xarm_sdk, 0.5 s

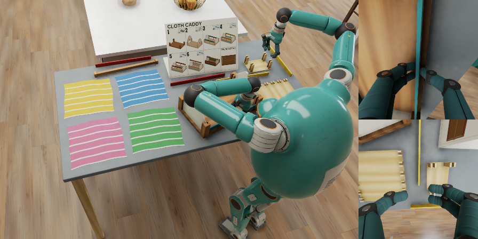R 442 -340 1036, 3 3 -100, 94 -34 2, 36, tips 0 -27 130, 12 26 131, -12 26 131. L 298 28 898, 12 9 -99, -99 10 -11, 6, tips 0 11 145, 12 -12 146, -12 -12 147. Base. Camera -293 929 2090, 48 -42 -77, -62 -79 5
right.set_servo_cartesian([442.4, -339.7, 1035.7, 179.0, -2.0, 70.0])
right.set_gripper_position(245)
right.move_thumb(0.0, -27.4, 129.5)
right.move_index(11.5, 26.4, 130.6)
right.move_middle(-11.5, 25.8, 130.8)
left.set_servo_cartesian([297.7, 28.0, 898.2, -173.6, 5.9, -94.9])
left.set_gripper_position(42)
left.move_thumb(0.0, 11.3, 144.6)
left.move_index(11.5, -12.0, 146.3)
left.move_middle(-11.5, -12.0, 146.8)
base.move(0.0, 0.0, 0.0)

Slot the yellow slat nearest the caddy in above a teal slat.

right.set_servo_cartesian([442.4, -339.7, 1035.7, 179.1, -1.9, 70.1])
right.set_gripper_position(243)
right.move_thumb(0.0, -27.5, 129.5)
right.move_index(11.5, 26.7, 130.4)
right.move_middle(-11.5, 25.9, 130.7)
left.set_servo_cartesian([297.4, 27.6, 897.6, -173.7, 5.9, -94.9])
left.set_gripper_position(175)
left.move_thumb(0.0, 21.4, 145.6)
left.move_index(11.5, -21.0, 146.3)
left.move_middle(-11.5, -21.0, 146.8)
base.move(0.0, 0.2, 0.0)
